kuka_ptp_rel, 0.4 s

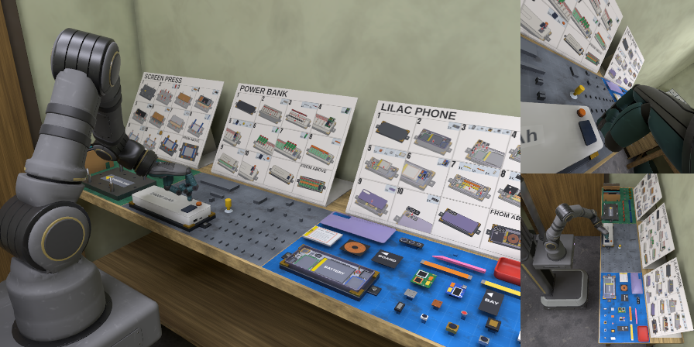R joints -2 24 40 120 -77 76 137, 442 104 69, 20 -24 -95, 60 -73 31, 0, tips 20 38 70, 14 40 105, 5 37 65. Torso joints 489. Base. Camera -184 -594 494, 74 57 -37, 60 -80 -2

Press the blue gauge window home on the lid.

PTP_REL {A1 -1.36, A2 2.45, A3 -0.34, A4 -0.04, A5 -1.15, A6 0.81, A7 2.53}
SET_thumb({thumb_x -0.9, thumb_y -0.4, thumb_z -1.0})
